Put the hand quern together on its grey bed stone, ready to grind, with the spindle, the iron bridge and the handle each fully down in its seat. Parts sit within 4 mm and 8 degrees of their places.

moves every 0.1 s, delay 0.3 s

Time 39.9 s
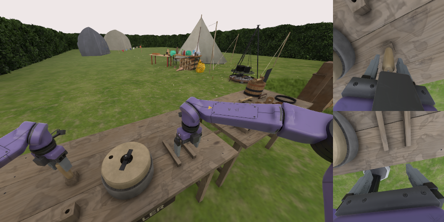C532 R524606337500600501589500546094e592540289 L380624326500600500401500512050e366576243

L500500500500500500470
hold
hold
hold
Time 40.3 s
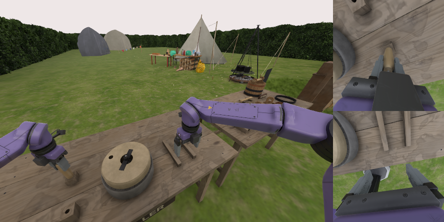C532 R524606337500600501589500546094e592540289 L380624326500600500401500512030e366576243

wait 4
L500501500
hold
hold
L500490500
L500478500
L500464500
L502456500
L506447501
L512443503
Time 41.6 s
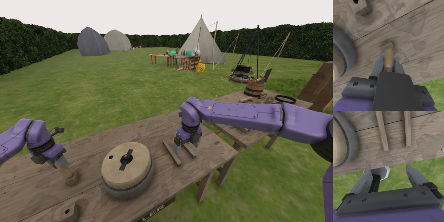C532 R524606337500600500589500546094e592540289 L380620326500600500401500512030e366576243

L525444506e507481523
L537451509
L549464512
L556476514
